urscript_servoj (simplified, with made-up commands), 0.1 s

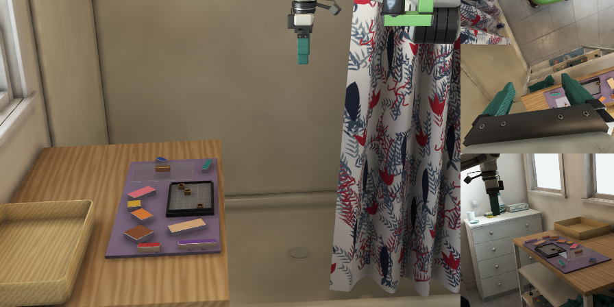R joints 94 87 -76 109 -89 104 -165, 642 -265 339, 0 0 -100, 0 100 0, 94. Torso joints 533. Base. Camera 558 1525 792, 16 -91 -39, -99 -15 -4
servoj([1.6392, 1.5106, -1.3261, 1.9018, -1.5485, 1.8211, -2.8835])
rq_move(0)
set_torso([0.533])
set_base([0.000, 0.000, 0.0000])

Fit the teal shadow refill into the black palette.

servoj([1.6388, 1.5104, -1.3267, 1.9008, -1.5491, 1.8210, -2.8840])
set_base([0.031, 0.000, 0.0002])
